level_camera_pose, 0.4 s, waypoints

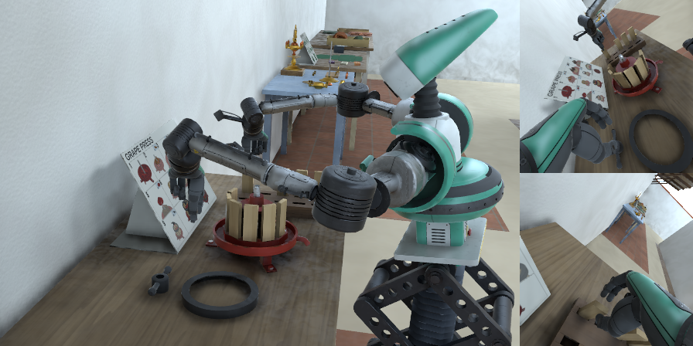R -12 558 1766, -1 100 0, 13 0 99, 30, tips 15 25 125, 24 69 125, 6 69 125, -10 40 66, -21 39 60. L -124 485 1161, 0 100 0, 3 0 -100, 28, tips 15 -26 125, 23 -69 125, 6 -69 125, -10 -40 67, -22 -39 60. Base. Camera 697, 1 32 95, 100 -4 0
R497639691499600500513500599030t500500500i500500500m500500500r500500500l500500500 L469621540500600500503500400028t500500500i500500500m500500500r500500500l500500500 B500500500

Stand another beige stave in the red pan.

R497645692499600500513500599029r500501500l501500500 L469621540500600501504501400028m499500499 B500500499
